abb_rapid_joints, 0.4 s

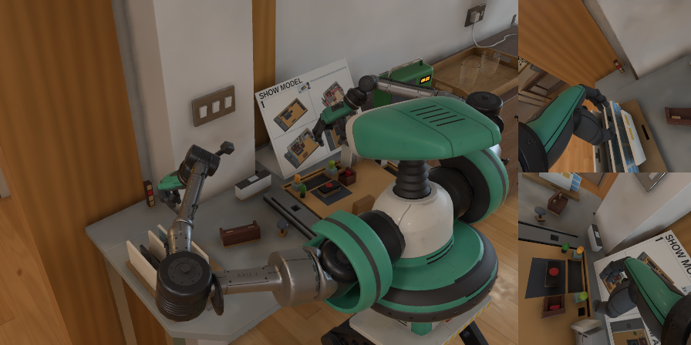R joints 110 68 -99 91 114 -59 -36, 560 -292 142, 0 0 -100, 61 79 0, 44, tips 15 17 125, 24 76 125, 7 76 125, -10 40 65, -21 39 59. L joints 124 72 -102 118 71 -76 59, 524 280 205, 0 0 -100, -98 -18 0, 42, tips 15 -18 124, 24 -75 125, 6 -75 125, -10 -40 66, -21 -39 60. Torso joints 203. Base. Camera -405 777 1070, 63 -50 -59, -63 -77 -1
T_ROB_R: MoveAbsJ [109.5,68.5,-98.7,91.2,114.0,-58.6,-35.7], vmax, fine, tool0;
T_ROB_R: g_MoveTo 43.5;
T_ROB_R: Set_thumb [15.3,17.4,124.5];
T_ROB_R: Set_index [23.8,75.8,125.1];
T_ROB_R: Set_middle [6.6,76.1,125.4];
T_ROB_R: Set_ring [-9.6,40.2,65.5];
T_ROB_R: Set_little [-21.4,39.2,59.1];
T_ROB_L: MoveAbsJ [124.2,71.7,-102.3,117.7,70.6,-75.6,58.7], vmax, fine, tool0;
T_ROB_L: g_MoveTo 41.8;
T_ROB_L: Set_thumb [15.0,-18.5,124.3];
T_ROB_L: Set_index [23.8,-75.0,125.2];
T_ROB_L: Set_middle [6.3,-75.5,125.5];
T_ROB_L: Set_ring [-9.7,-39.9,65.9];
T_ROB_L: Set_little [-21.4,-38.9,59.7];
Set_torso [203.0];
Set_base [0.0,0.0,0.0];

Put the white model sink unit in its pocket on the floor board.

T_ROB_R: MoveAbsJ [111.6,55.5,-103.9,96.2,89.1,-48.6,10.7], vmax, fine, tool0;
T_ROB_R: g_MoveTo 43.8;
T_ROB_R: Set_thumb [15.3,17.2,124.5];
T_ROB_R: Set_index [23.8,75.9,125.1];
T_ROB_R: Set_middle [6.6,76.2,125.3];
T_ROB_R: Set_ring [-9.6,40.2,65.0];
T_ROB_R: Set_little [-21.3,39.2,59.1];
T_ROB_L: Set_thumb [15.0,-18.6,124.3];
T_ROB_L: Set_ring [-9.8,-39.9,66.0];
T_ROB_L: Set_little [-21.2,-38.9,59.7];
Set_base [-0.1,0.1,0.0];
